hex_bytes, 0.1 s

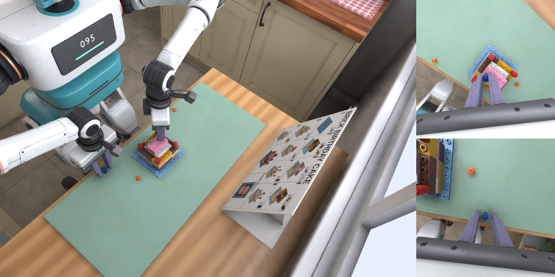R -235 840 392, 0 100 0, -57 0 -82, 30. L -62 764 490, 0 100 0, 12 0 -99, 14. Base. Camera 866, 10 84 53, 99 -12 0

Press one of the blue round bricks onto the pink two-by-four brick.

800800800800800800FF5800800800800800800C54800800800
